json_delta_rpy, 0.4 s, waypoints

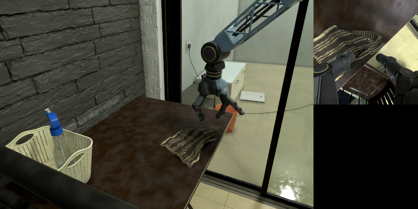R 869 -277 832, 4 -6 -100, -78 -63 1, 48, tips 0 -37 176, 30 124 157, 0 35 178, -30 125 157. Camera 632 565 1299, 46 -78 -43, -87 -49 -5

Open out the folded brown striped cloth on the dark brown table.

{"arm": {"position": {"x": 41.3, "y": 51.3, "z": 1.3}, "rotation": {"roll": 0.7, "pitch": 0.8, "yaw": 28.5}, "thumb": {"thumb_x": 0.0, "thumb_y": -0.6, "thumb_z": -0.1}, "index": {"index_x": 0.0, "index_y": -0.2, "index_z": 0.0}, "middle": {"middle_x": 0.0, "middle_y": 0.2, "middle_z": 0.5}, "ring": {"ring_x": 0.0, "ring_y": 0.3, "ring_z": -0.3}}}
